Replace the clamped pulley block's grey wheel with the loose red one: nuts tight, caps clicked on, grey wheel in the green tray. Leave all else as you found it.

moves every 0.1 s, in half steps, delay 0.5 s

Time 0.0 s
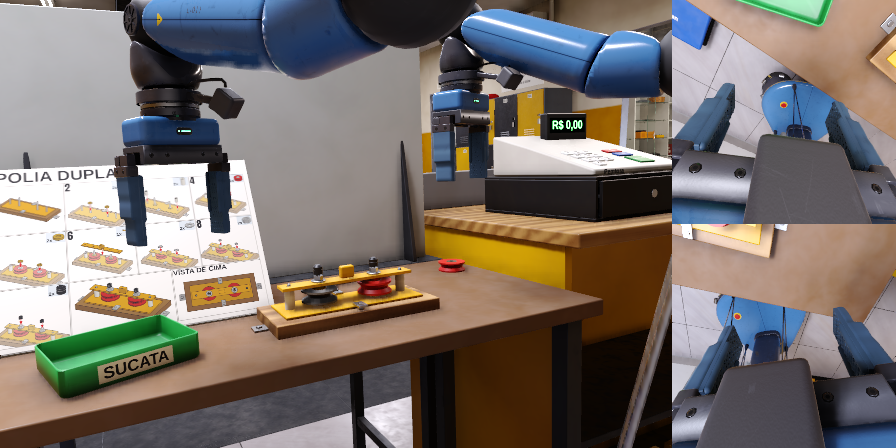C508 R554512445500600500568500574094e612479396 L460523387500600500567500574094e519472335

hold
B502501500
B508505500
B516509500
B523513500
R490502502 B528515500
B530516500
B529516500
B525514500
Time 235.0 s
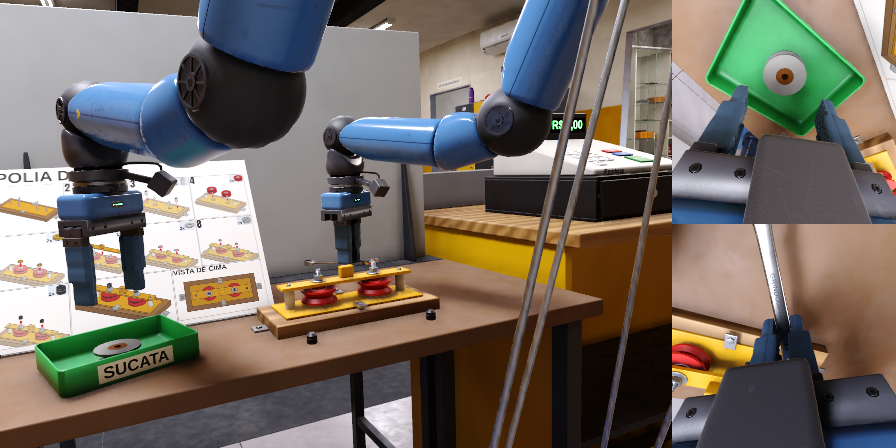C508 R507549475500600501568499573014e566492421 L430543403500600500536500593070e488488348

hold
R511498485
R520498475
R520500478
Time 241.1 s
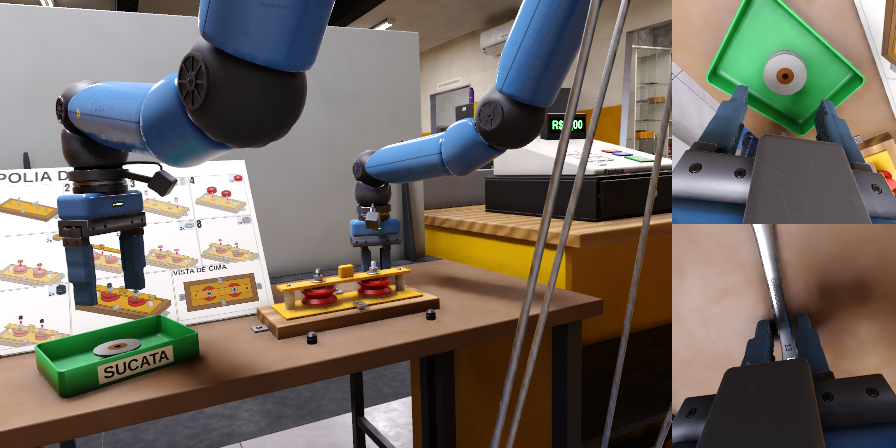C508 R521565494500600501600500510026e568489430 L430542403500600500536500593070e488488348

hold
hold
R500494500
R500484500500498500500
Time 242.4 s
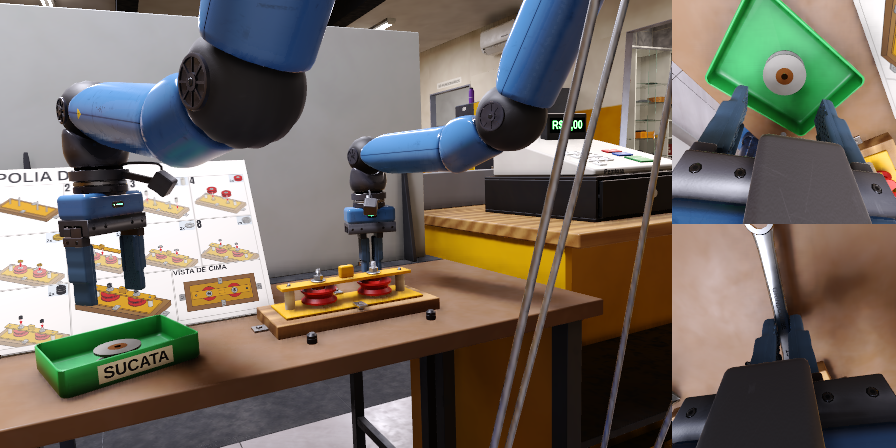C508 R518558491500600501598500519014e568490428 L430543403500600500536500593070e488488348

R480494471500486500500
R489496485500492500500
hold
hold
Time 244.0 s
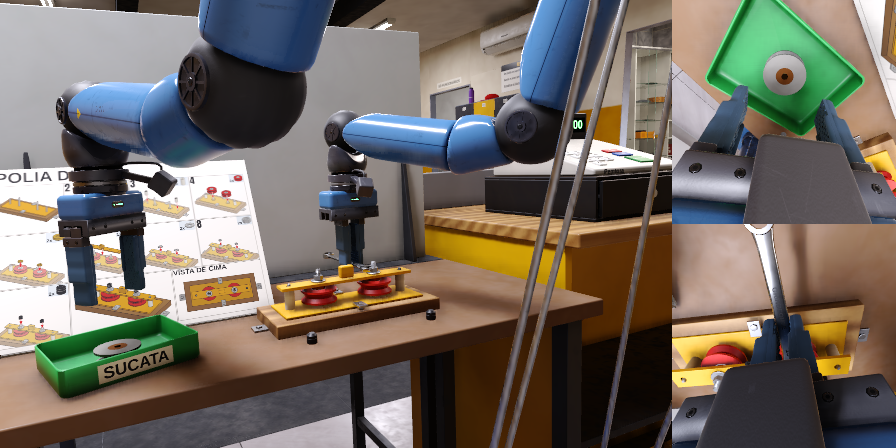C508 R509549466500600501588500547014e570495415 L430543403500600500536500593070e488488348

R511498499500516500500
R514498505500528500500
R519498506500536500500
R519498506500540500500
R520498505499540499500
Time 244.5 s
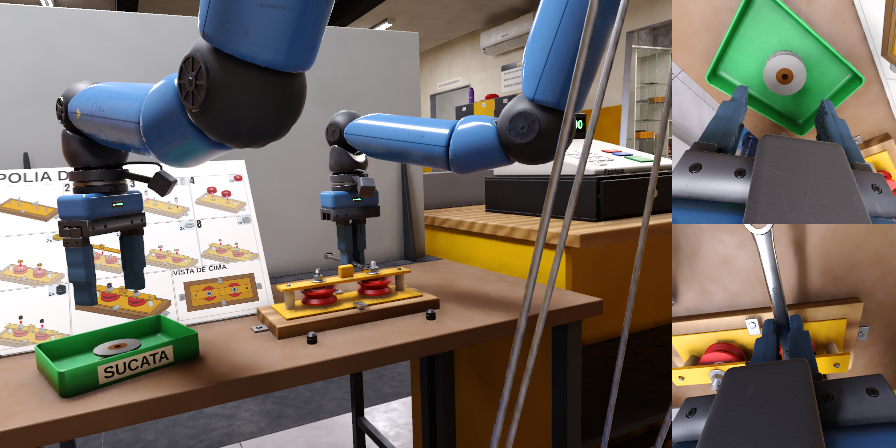C508 R509549465500600500588500547014e571495415 L430543403500600500536500593070e488488348

R521498503499538499500
R520498502500534500500
R517498502501528499500
R513498501500518497500
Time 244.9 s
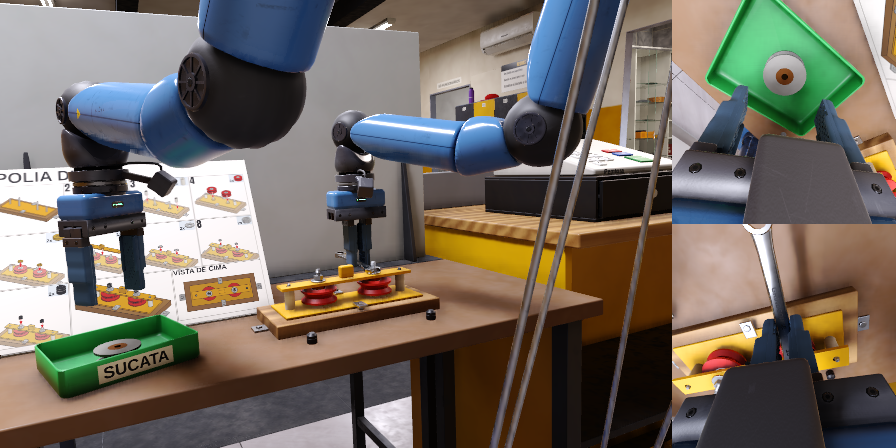C508 R512549466499600501595500531014e573496414 L430543403500600500536500593070e488488348

hold
hold
hold
R510498501501510499500
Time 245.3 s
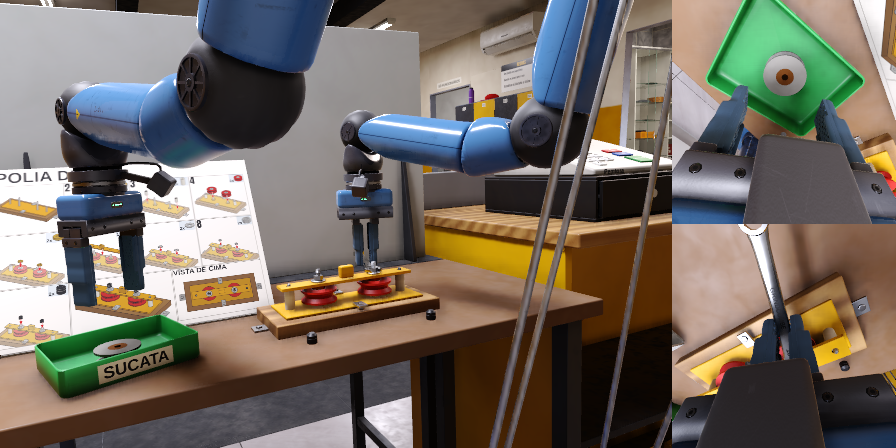C508 R516549467499600500600501505014e575496413 L430543403500600500536500593070e488488348

R513498501501514499500
R513498501500512497500
hold
hold
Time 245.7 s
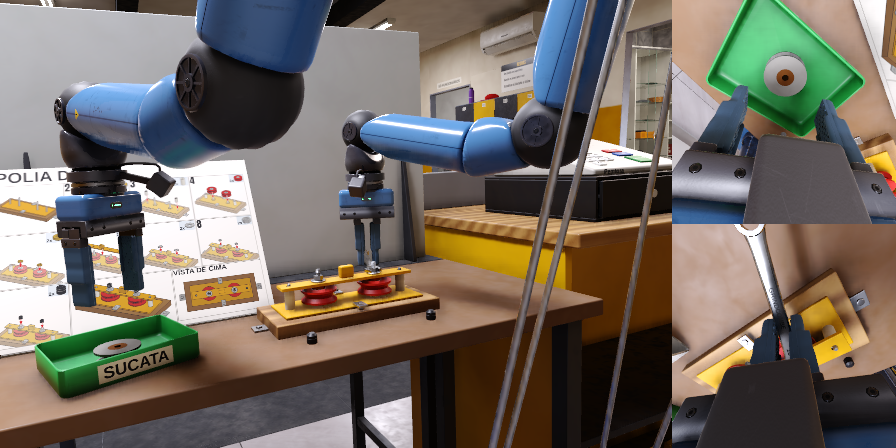C508 R516549467499600500600501499015e576496413 L430543403500600500536500593070e488488348

R503498500500484497500
R493498502500468497500
R490498508501478499500
R488498519
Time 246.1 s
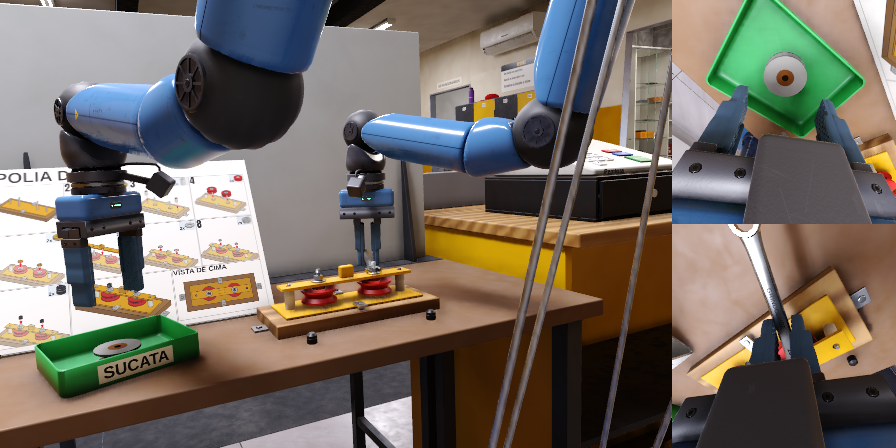C508 R516549467499600500600501495016e576497413 L429543403500600500536500593070e488488348

R486500536500498500500
R484500545
R489498530
hold
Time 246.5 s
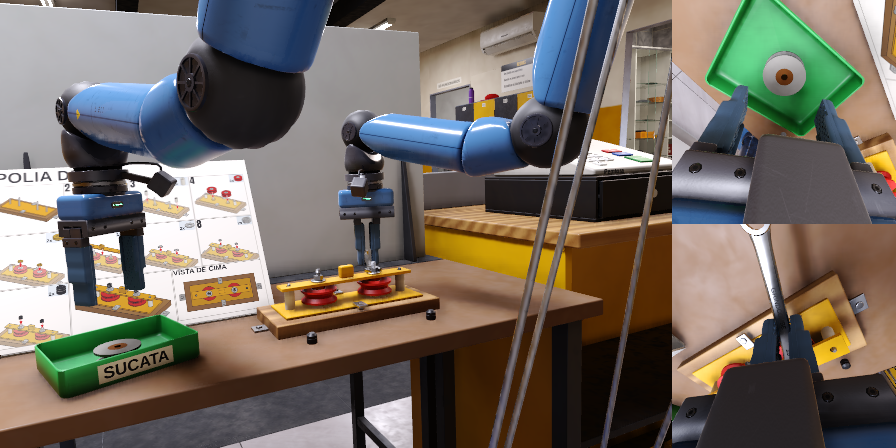C508 R516549467500600500600500507014e575496413 L430543403500600500536500593070e488488349

hold
hold
hold
hold
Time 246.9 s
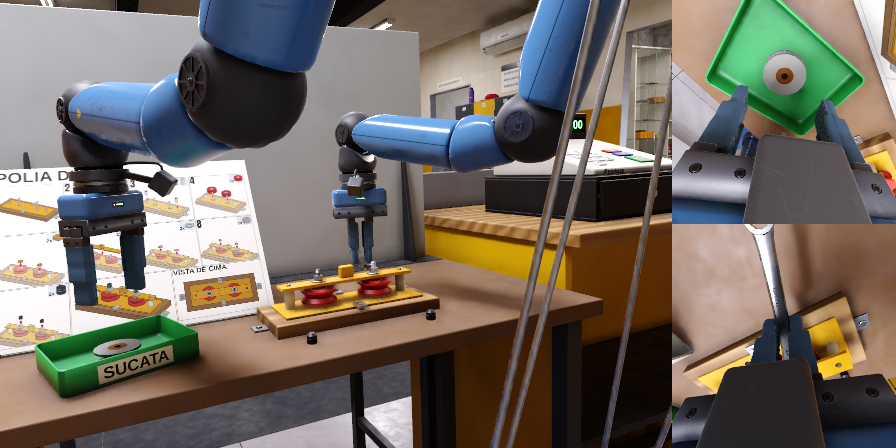C508 R513549474500600500599500510014e571494419 L430543403500600500536500593070e488488348

R497500500
hold
hold
R501498499
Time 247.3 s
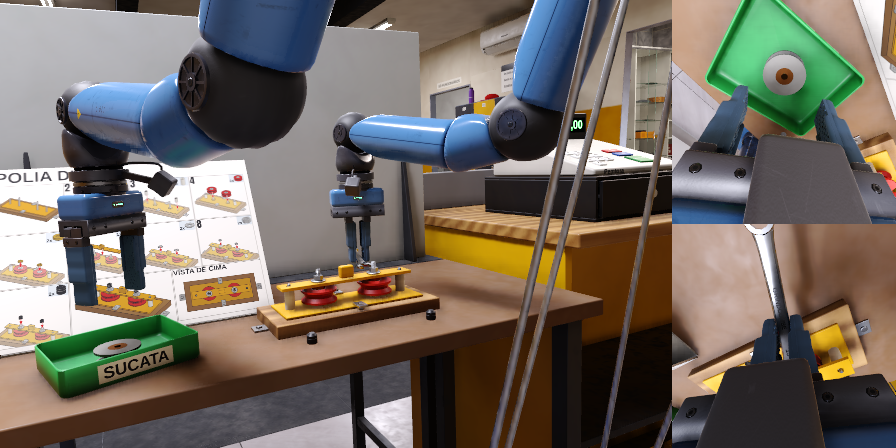C508 R512549475500600500599500510014e570494419 L430543403500600500536500593070e488488348

hold
R499498499
R484492494500498500500
R467488486500496500500
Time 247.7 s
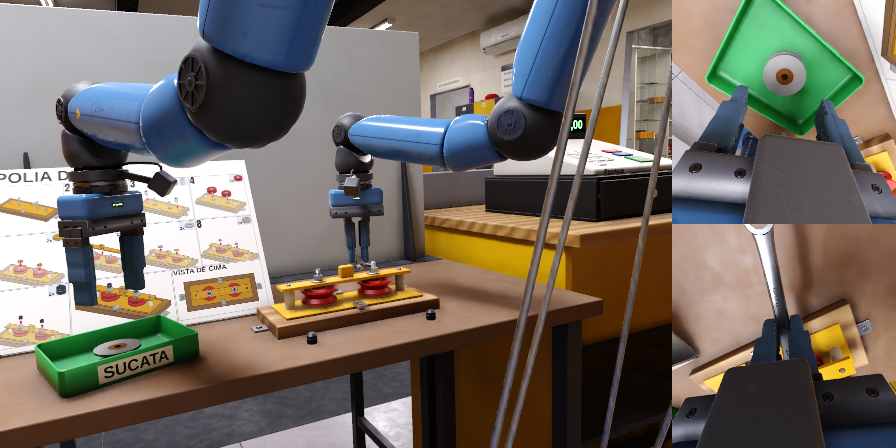C508 R512549475500600500599500510014e570494419 L430543403500600500536500593070e488488348

R446490476500494500500
R432494468500492500500
R425500467500492500500
R427506467500492500500
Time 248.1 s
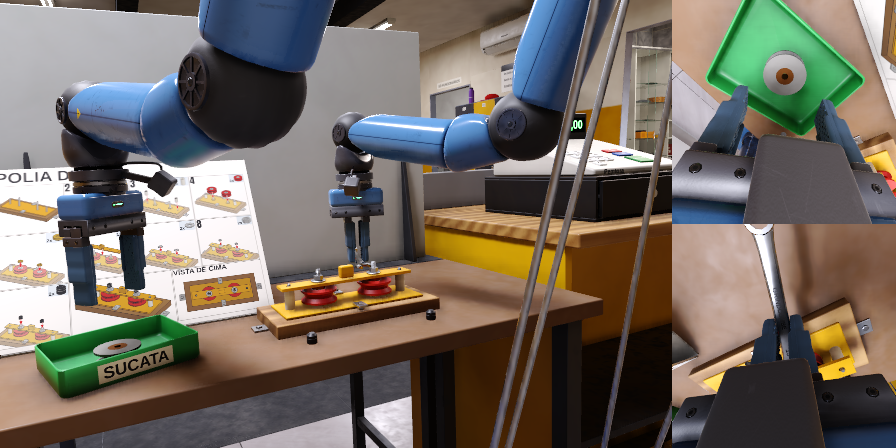C508 R511548475500600500599500511014e570494419 L430543403500600500536500593070e488488348

R443508473500494500500
R459506482500496503500
R478502491
hold
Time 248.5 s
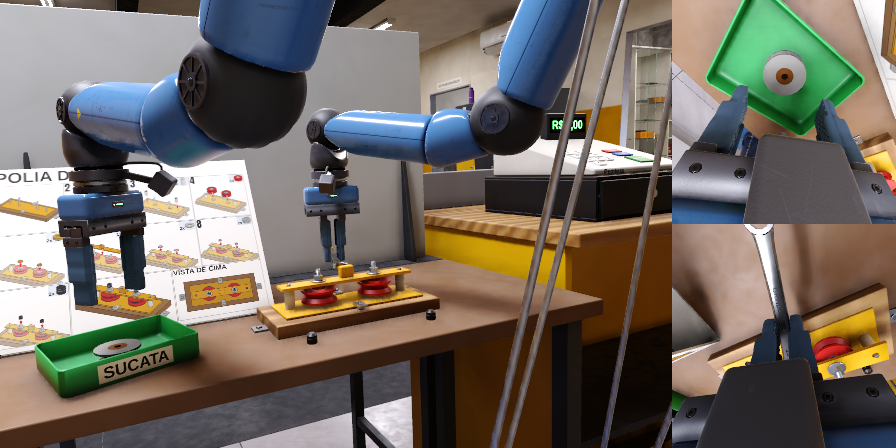C508 R499547469500600500599500516014e563491420 L430543403500600500536500593070e488488348

R501498499500500500500
hold
R503498497
R509498484
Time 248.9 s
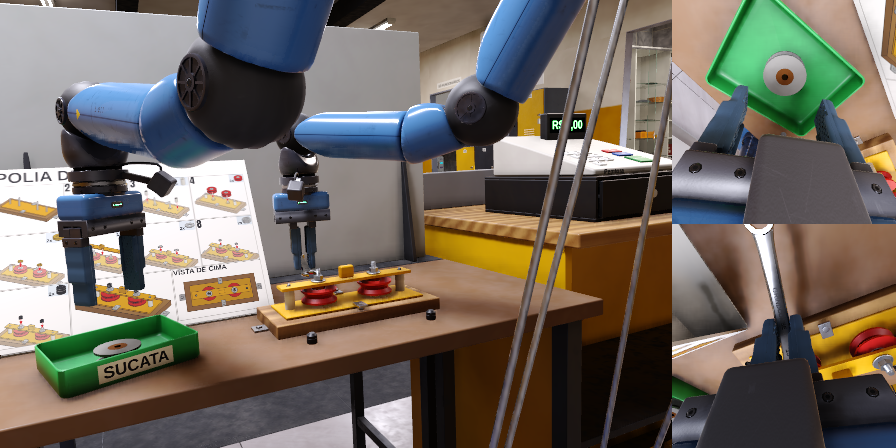C508 R487549464500600500598500520014e555488421 L430543403500600500536500593070e488488348

R516498474500502500500
R516498474
R510498480500502500500
R506500487
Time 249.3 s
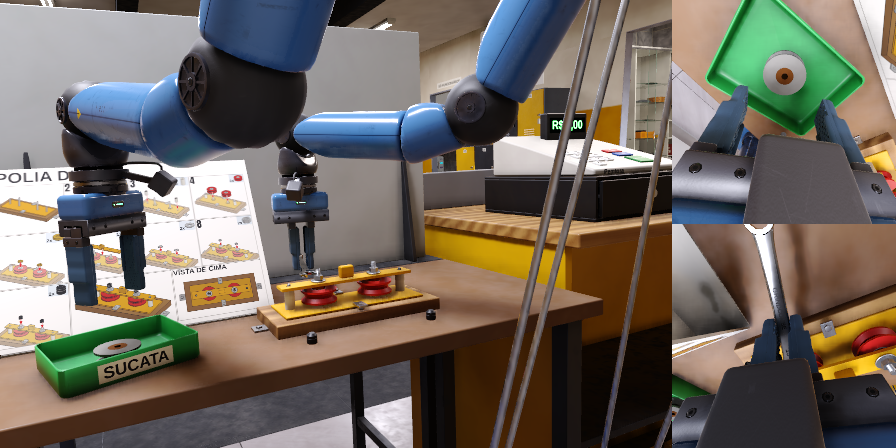C508 R487549464500600500598500520014e555487421 L430543403500600500536500593070e488488348

R508502483
hold
hold
hold
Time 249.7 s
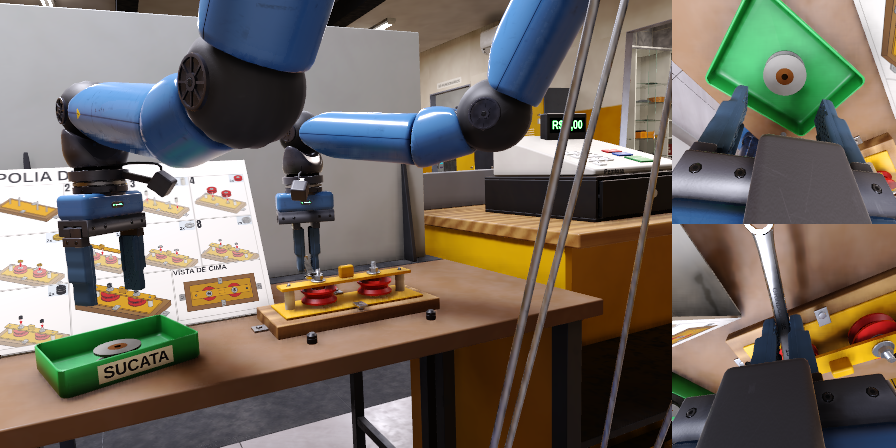C508 R490548460499600501598500519014e558490418 L430543403500600500536500593070e488488348

hold
R500500497
R504500493500502500500
R510498495500516500500
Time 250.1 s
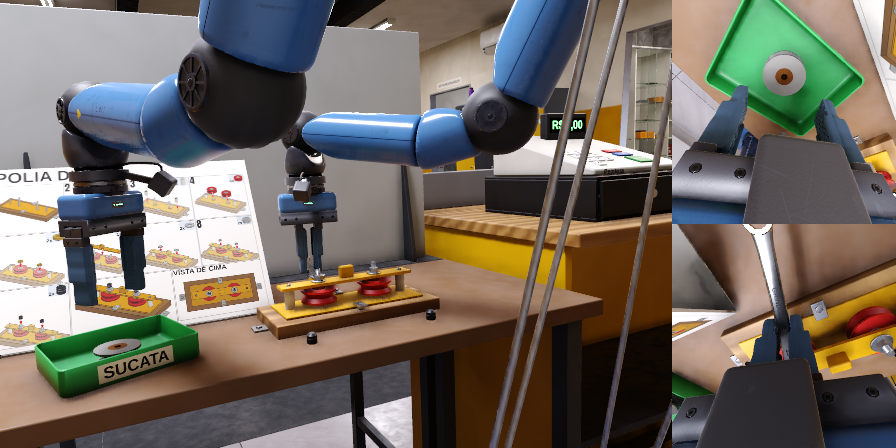C508 R491549457500600501598500518014e560491417 L430543403500600500536500593070e488488349

R514498499500530500500
R518498500500536500500
R523498499500542500500
R524498497500542500500
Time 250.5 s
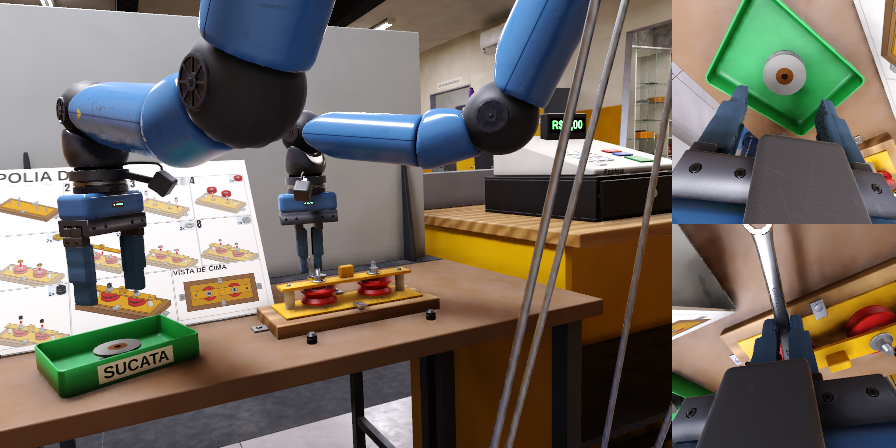C508 R491549457500600500598500518014e560491416 L430543403500600500536500593070e488488348

R522498496499540499500
R521498495499536499500
R518498495499530499500
R512498495499520499500
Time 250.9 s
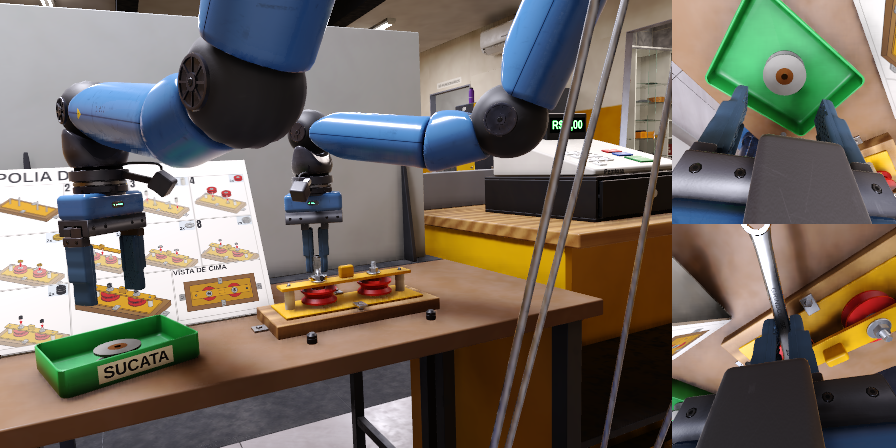C508 R494549457500600501600500497014e562492415 L430543403500600500536500593070e488488348

hold
hold
R510498495500508497500
R512498495500512497500
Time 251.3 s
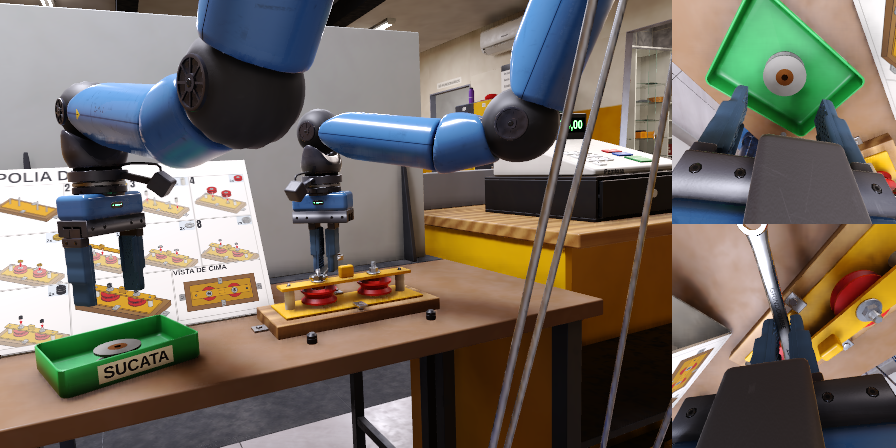C508 R498549457499600500596501472014e566494414 L430543403500600500536500593070e488488348

hold
hold
R503500497500486497500
R493500502500470497500
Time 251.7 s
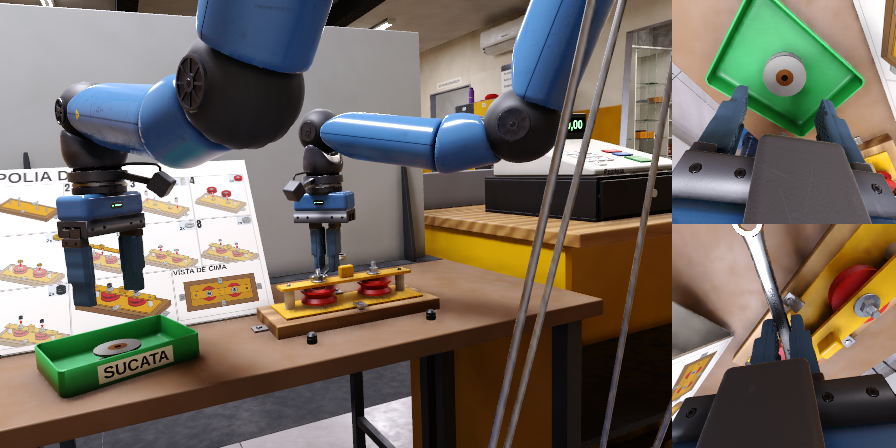C508 R498548456499600500595501467015e566494414 L430543403500600500536500593070e488488348

R493498510499478499500
R496498523
R498500538
R498500547500500500500
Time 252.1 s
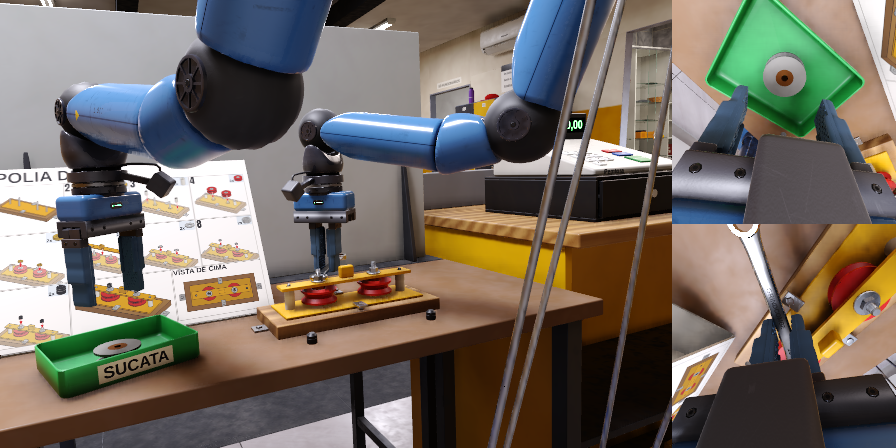C508 R498548456499600501594501467016e567494413 L430543403500600499536500593070e488488348

R499498531
R501498511
hold
hold
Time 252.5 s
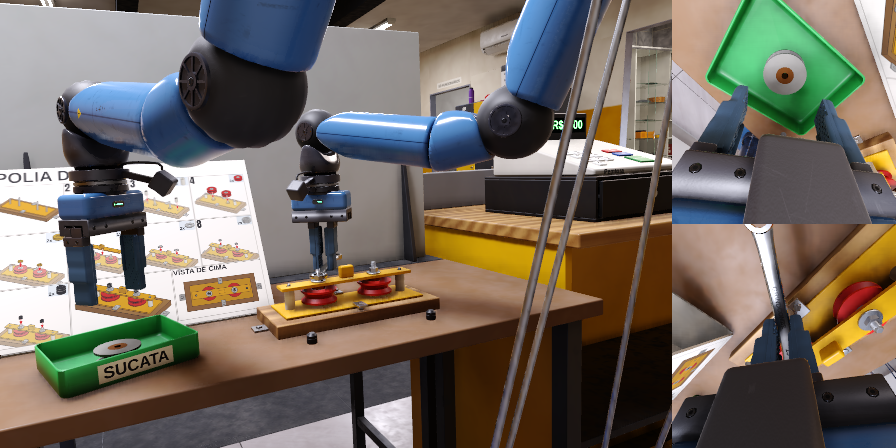C508 R497548460500600500598500480014e564493415 L430543403500600500536500593070e488488348

R503496506500474500500
R507496517500446500500
R513498530500426500500
R521502543500410500500
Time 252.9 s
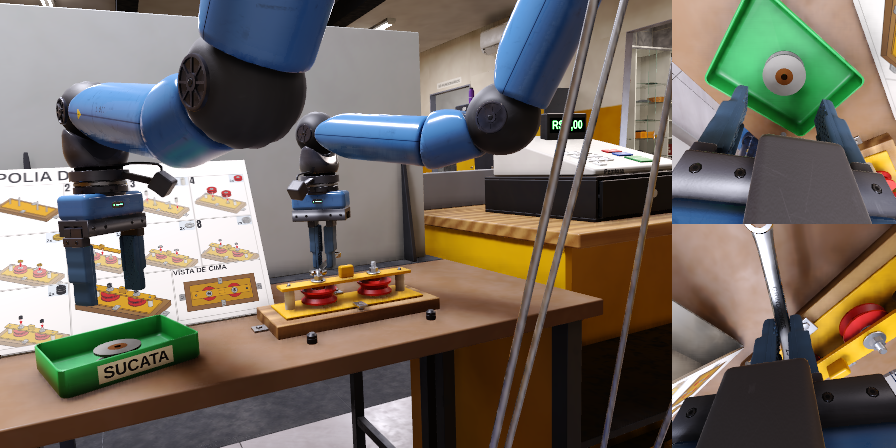C508 R496549466500600500598500480014e562491419 L430543403500600500536500593070e488488348

R526510555500402500500
R529518564500400500500
R530524565501400501500
R530528565501402501500
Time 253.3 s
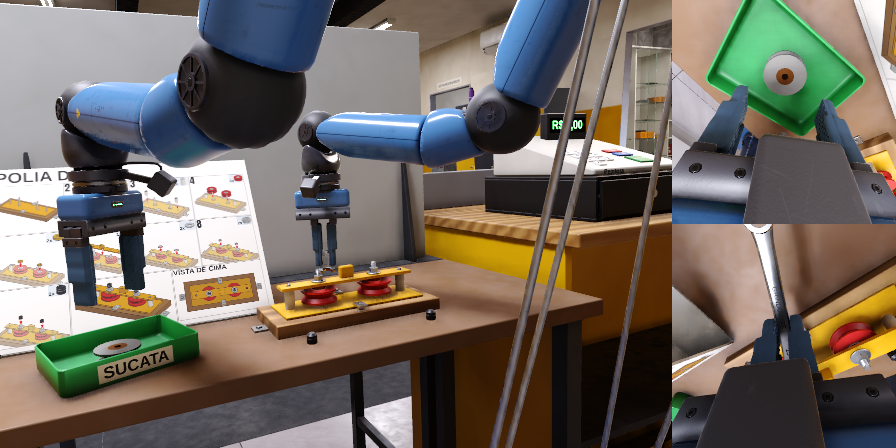C508 R497548468500600500600500507014e562491420 L430543403500600500536500593070e488488348

R530530565501402499500
R529530564501400499500
R527530559501400501500
R527528557501404501500
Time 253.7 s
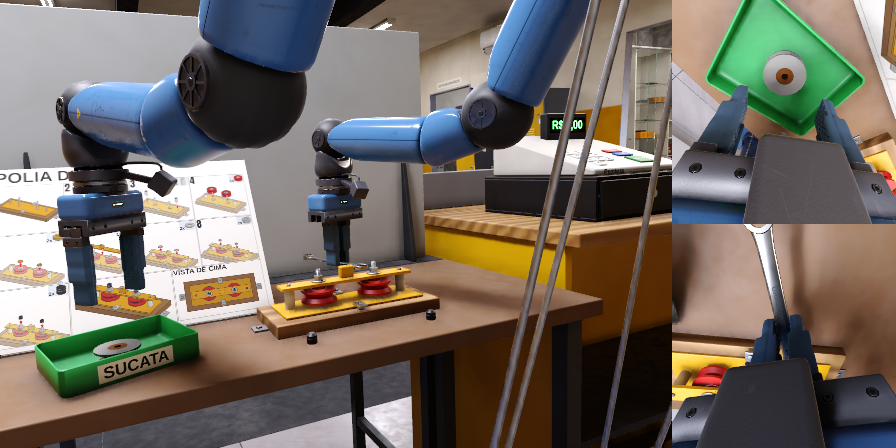C508 R503551481500600500568500573014e562489425 L430543403500600500536500593070e488488348

R522522547500418500500
R516516536500436500500
R510512519501464501500
R503512506
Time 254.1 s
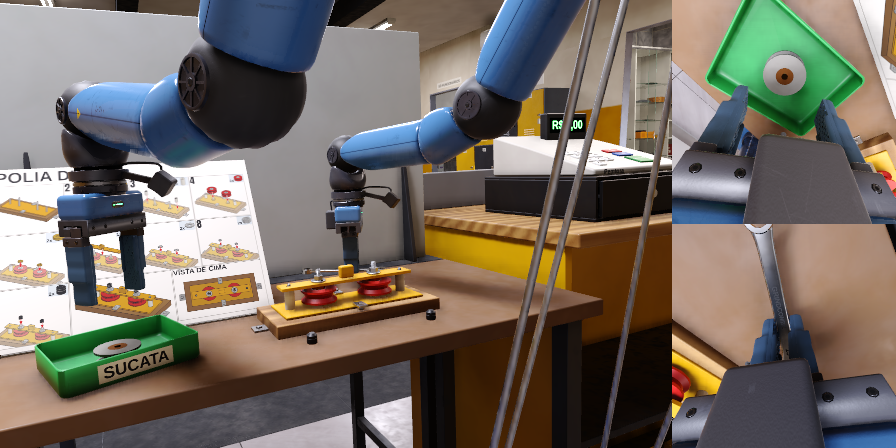C508 R510558495500600500499500600014e561485434 L430543403500600500536500593070e488488348

R500508500
R499504499500500500518
hold
hold
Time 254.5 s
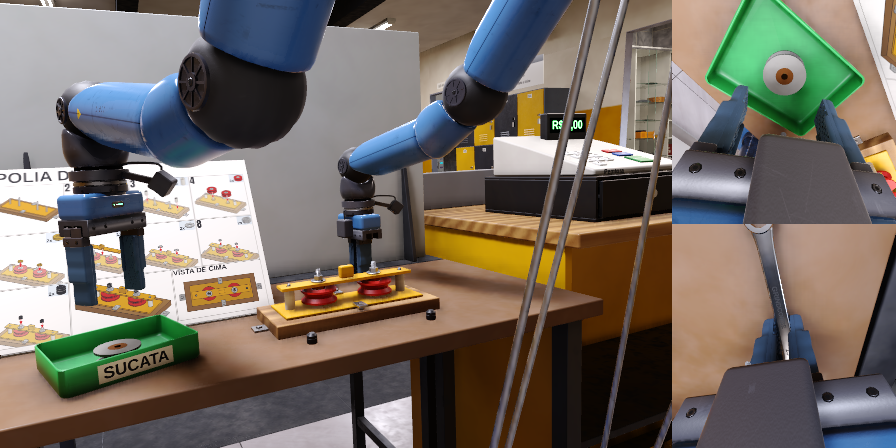C508 R514564505500600499446500584014e559479443 L430543403500600500536500593070e488488348

hold
hold
hold
hold
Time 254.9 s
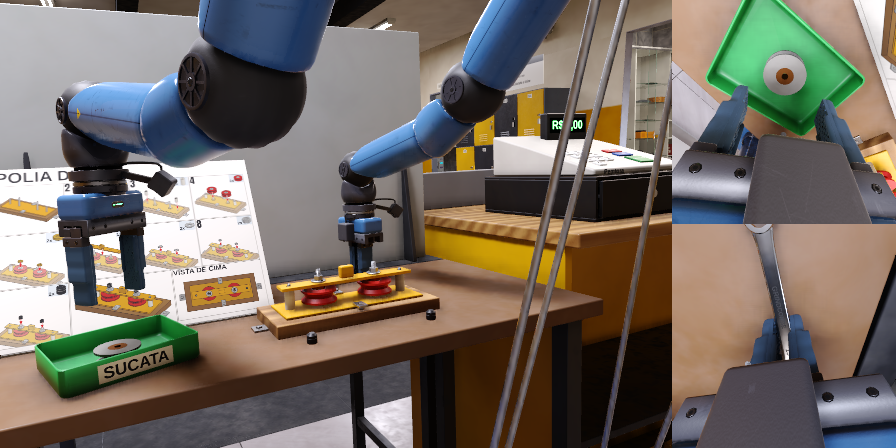C508 R514565505499600500444500583014e559478444 L430542403500600500536500593070e488488348

hold
R500484500
R500466497500502500500
R496454483500512500497
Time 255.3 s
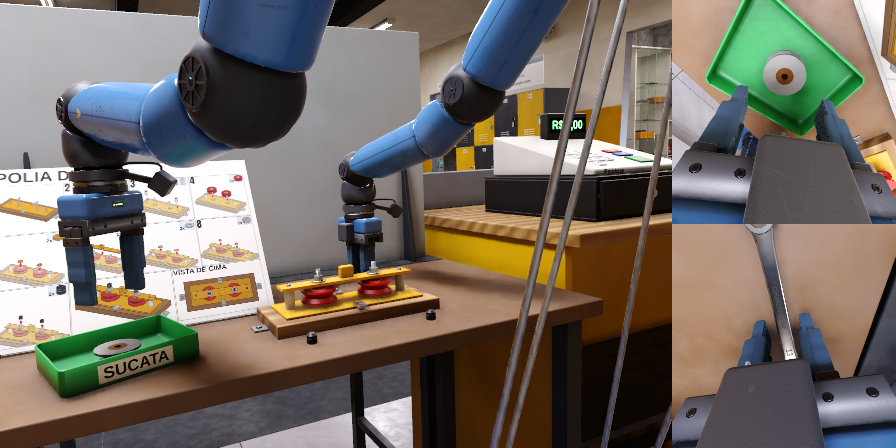C508 R514565505499600500444500583032e558478444 L430543403500600500536500593070e488488348

R492450464500524500500
R487450437500538500500
R481452416499546499500
R478460405499548499500
R475468402499550499500
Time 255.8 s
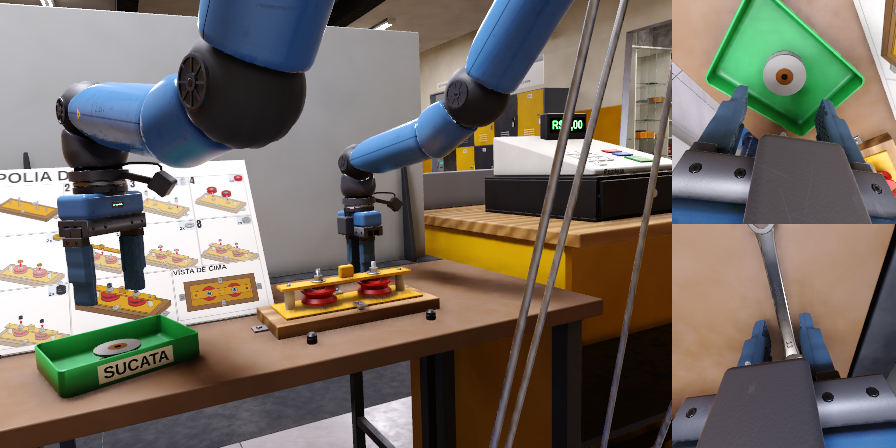C508 R514560504499600500446500584032e560480443 L430543403500600500536500593070e488488348

R475474399499550499500
R476478398500550500500
R476482398499550501500
R476484398497550500500
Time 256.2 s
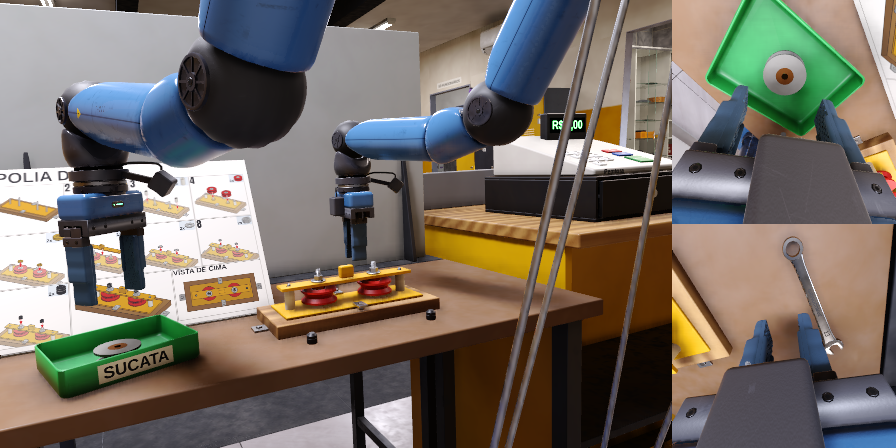C508 R511549489499600500472500596029e564488431 L430543403500600500536500593070e488488348

R476488398497550500500
R475494397500550500500
R476500395500550500500
R476504395497548500500
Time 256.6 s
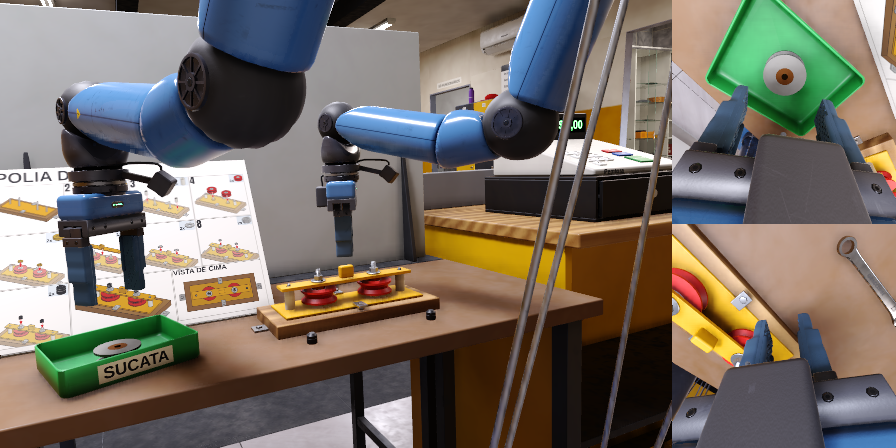C508 R505544467500600501510499599029e567493418 L430543403500600500536500593070e488488348

R476512398497548500500
R476522401500550500500
R480536415500550500500
R484544434499548501500
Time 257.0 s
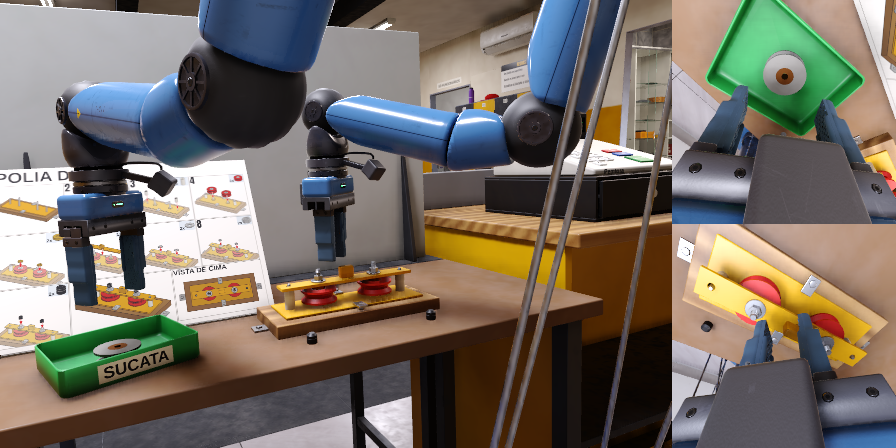C508 R500542444500600501547499588029e570496409 L430543403500600500536500593070e488488349

R489544461499540501500
R495538482499532501500
R498522493499518501500
hold
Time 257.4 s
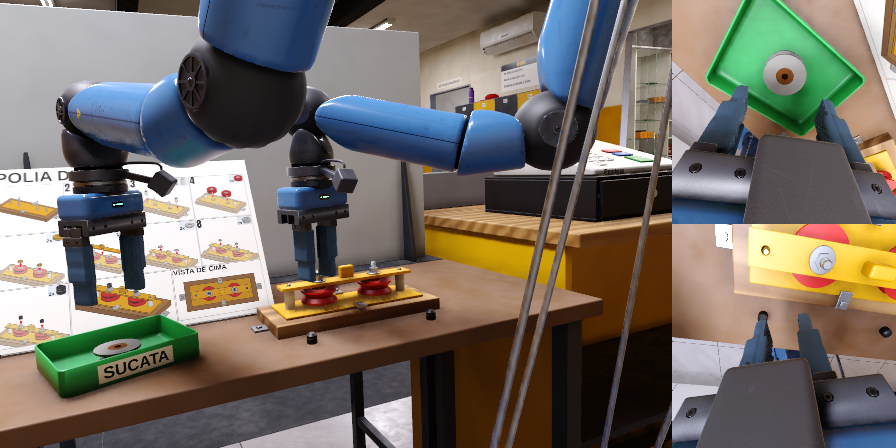C508 R495545422500600501576499565029e572497403 L430543403500600500536500593070e488488348

R500500500
hold
hold
hold
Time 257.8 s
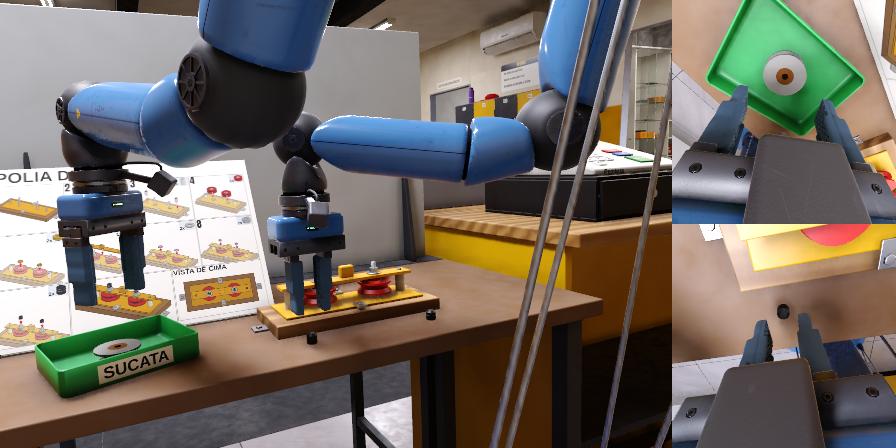C508 R493554415500600501591500541029e572497401 L430543403500600500536500593070e488488348

R500514500
R500530500
R500538500
R499538499
R499528499
R499516499
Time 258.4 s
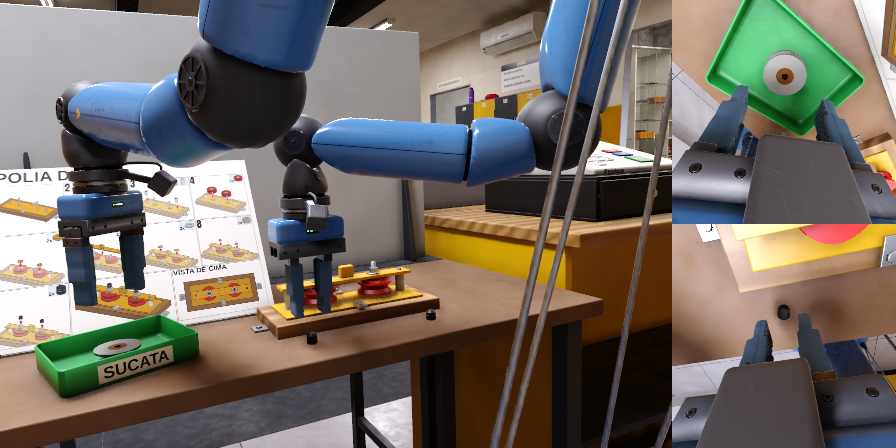C508 R493555415500600501591500541029e572497401 L430543403500600500536500593070e488488348

R500506500
hold
R500498500500500500471
hold
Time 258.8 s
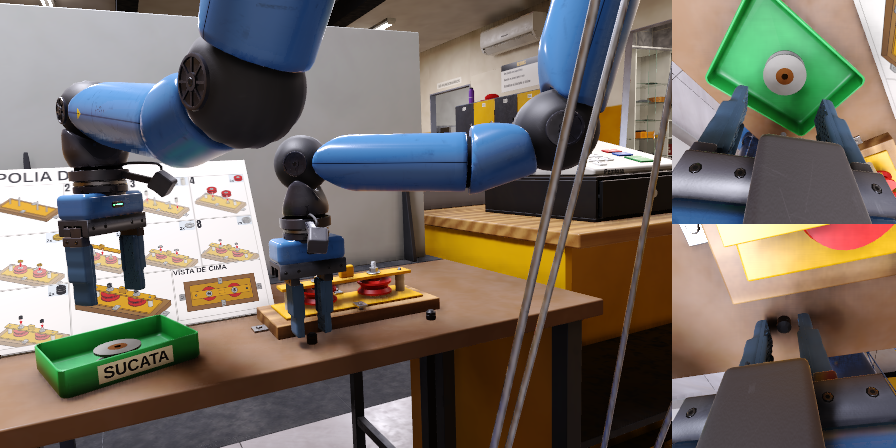C508 R493562415500600500591500541029e571497401 L430543403500600500536500593070e488488348

R500500500
hold
hold
hold
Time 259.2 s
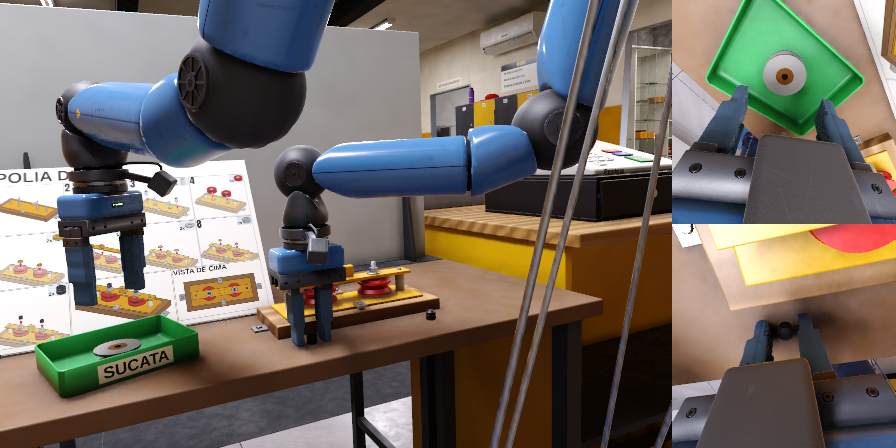C508 R493565415500600500591500541029e571497401 L430543403500600500536500593070e488488348

hold
hold
R501492499
R501482501
R500470508
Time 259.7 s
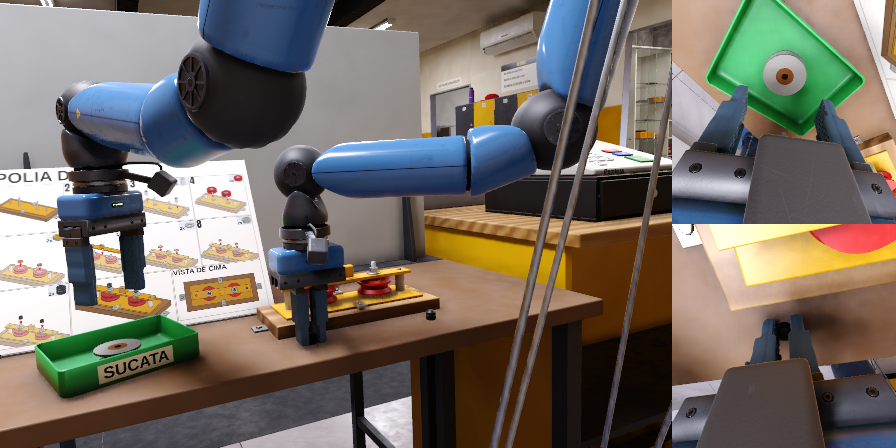C508 R493565415500600500591500541014e571497401 L430543403500600500536500593070e488488348

R501458517
R503446532
R504440549
R503442562
R504446568
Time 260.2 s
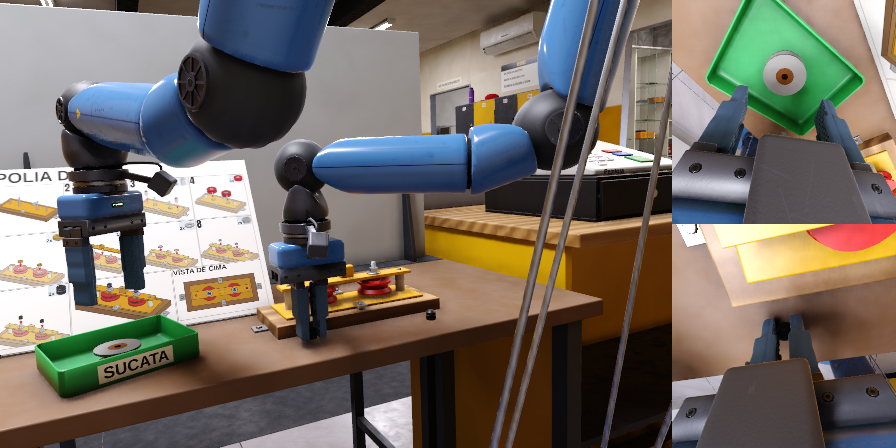C508 R493562415500600501591500541014e571497401 L430543403500600500536500593070e488488348

R506458568
R505472563
R504486549
R503496535
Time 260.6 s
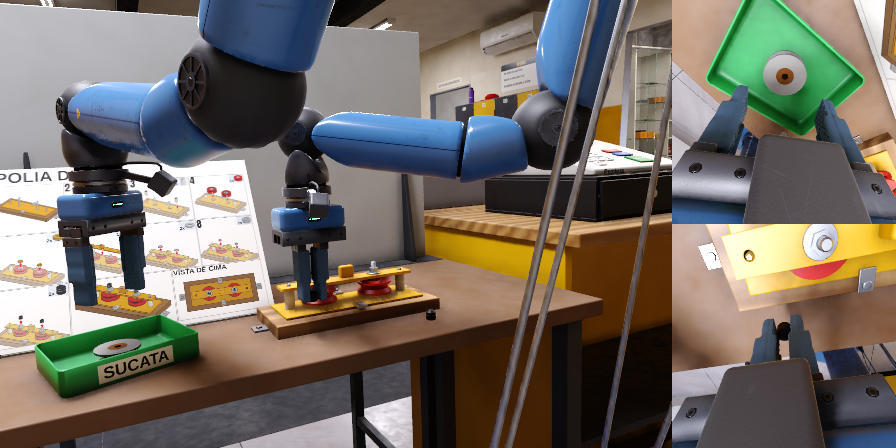C508 R493550424499600500591501541014e571497402 L430543403500600500536500593070e488488348

R501502520
hold
hold
hold
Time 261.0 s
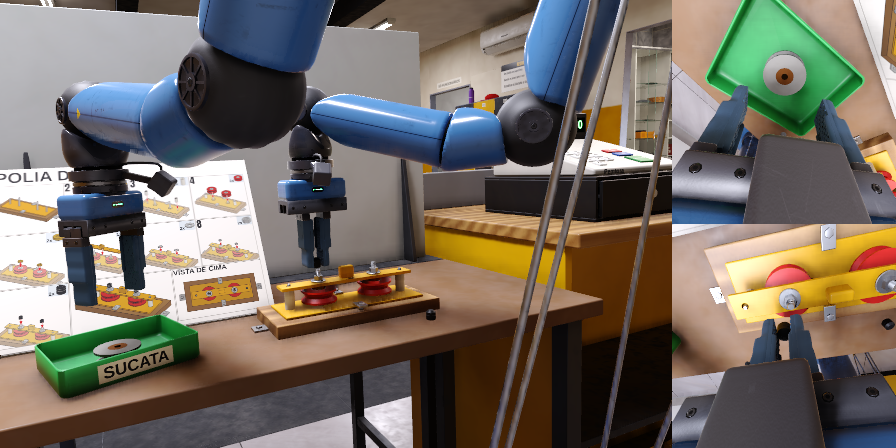C508 R494542438500600500591500541014e568495407 L430543403500600500536500593070e488488348

R501504499
R501510499
R500516500
R500518500
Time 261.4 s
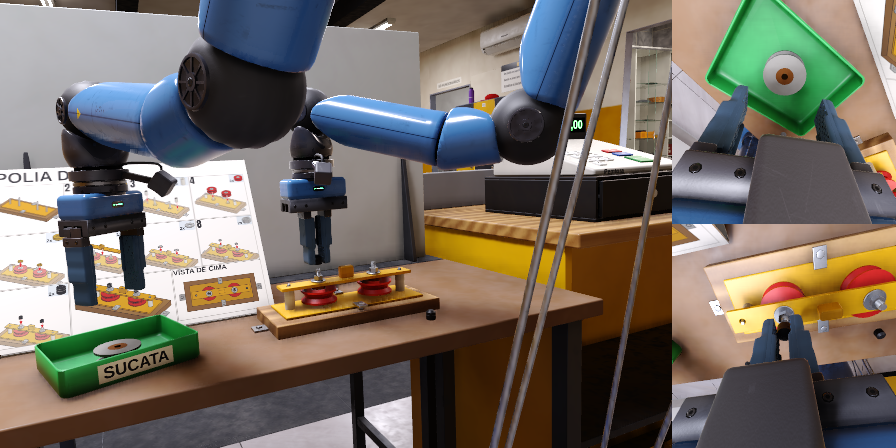C508 R494542442500600500591500541014e567495409 L430543403500600500536500593070e488488348

R500516500
R500512500
R501512499
R501516499
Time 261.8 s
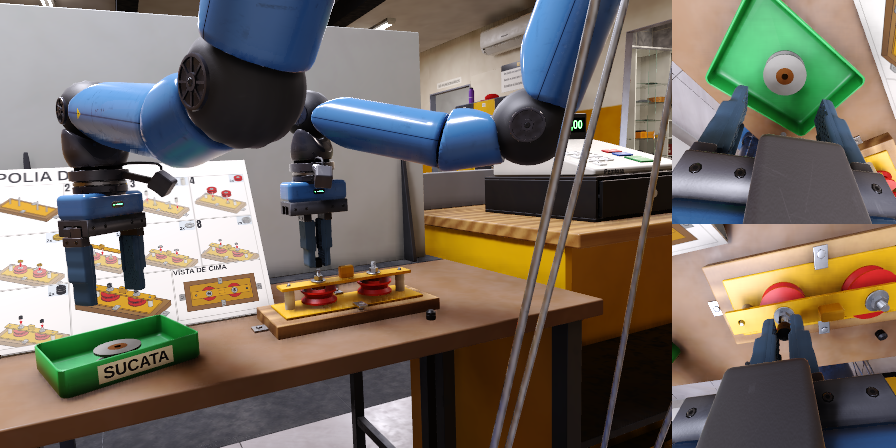C508 R495544442500600501591500541014e567495409 L430543403500600500536500593070e488488348

hold
R500514497
hold
hold
